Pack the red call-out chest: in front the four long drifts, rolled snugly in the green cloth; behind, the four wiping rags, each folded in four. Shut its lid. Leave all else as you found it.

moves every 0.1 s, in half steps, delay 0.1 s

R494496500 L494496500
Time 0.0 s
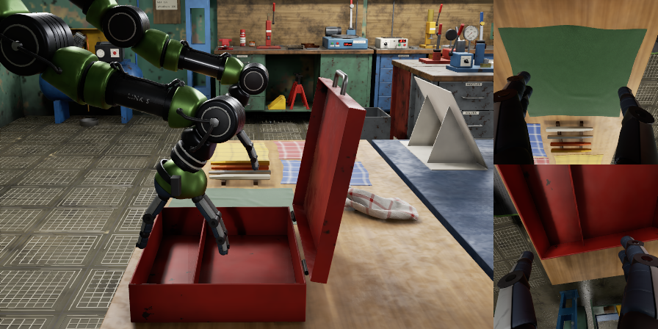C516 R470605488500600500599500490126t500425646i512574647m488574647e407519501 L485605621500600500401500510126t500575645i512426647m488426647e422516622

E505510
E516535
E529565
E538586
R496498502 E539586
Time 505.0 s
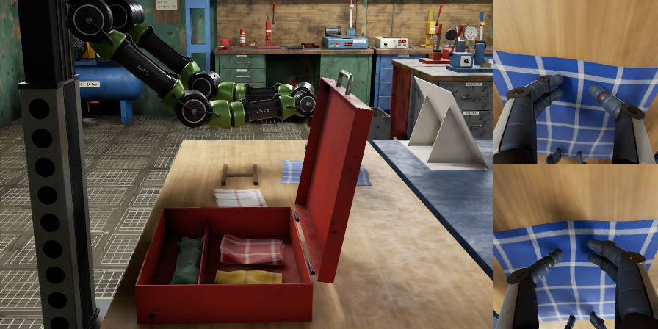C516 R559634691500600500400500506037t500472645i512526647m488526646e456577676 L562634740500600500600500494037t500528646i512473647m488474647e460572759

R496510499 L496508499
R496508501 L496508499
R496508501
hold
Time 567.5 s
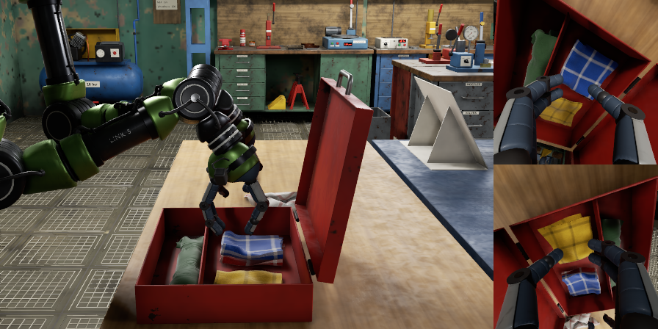C516 R493599495500600500401500516037t500472646i512526647m488527646e396568473 L492600553500600500593500538037t500527645i512473647m488474646e398568576

hold
hold
L498498499498502499500
hold
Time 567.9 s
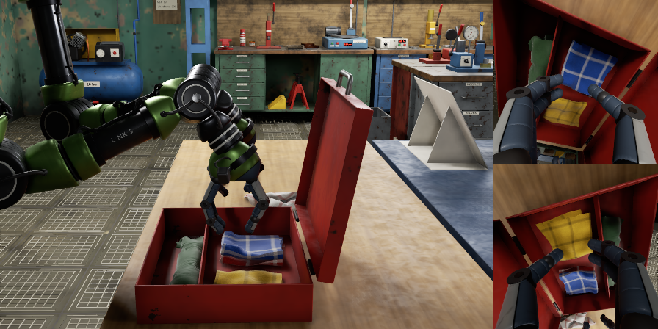C516 R493600497500600499401500513037t500472646i512526647m488527646e397568473 L492600554500600500596500528037t500527645i512473647m488474646e396568576

hold
hold
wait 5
B500501500
B500507500
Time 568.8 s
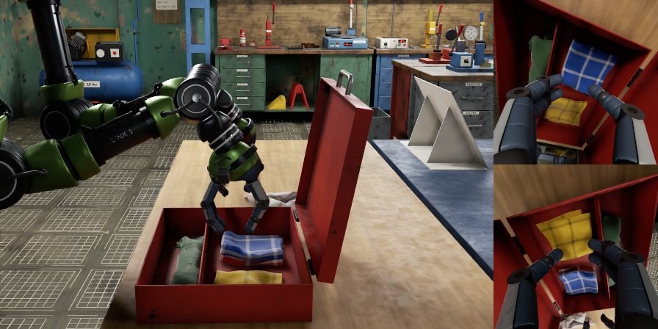C516 R493600497500600500401500513037t500472646i512526647m488527646e397568473 L492600554500600500596500527037t500527645i512473647m488474646e396568576

R498498499 B500517500
B500528500
B501536500
B501544500
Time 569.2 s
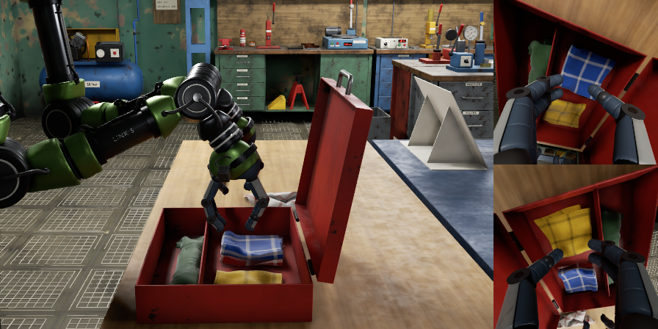C516 R493600502500600500401500513037t500472646i512526647m488527646e397568479 L492600558500600500596500527037t500527645i512473647m488474646e396568583

R498498506500498500500 L498500506500500500500 B501551499
B500557499
B501561499
B501565500
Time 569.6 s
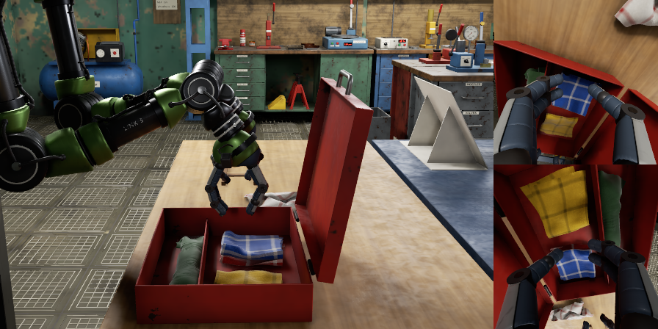C516 R493599524500600500401500513037t500472646i512526647m488527646e397568500 L492600580500600500596500527037t500527645i512473647m488474646e397568603

B501568500
B501570500
B501569500
B501568500
